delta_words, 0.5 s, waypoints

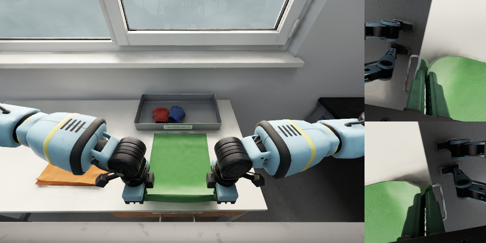R 115 513 142, -1 99 -12, 1 -12 -99, 4. L -128 515 142, -1 99 -12, -1 12 99, 4. Base. Head 0 48. Camera 1381, 0 74 67, 100 0 0

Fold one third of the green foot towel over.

R down 10 away 65 tipnear 14 close 3 L left 1 down 10 away 65 tipnear 14 close 4 B500500500 E500500
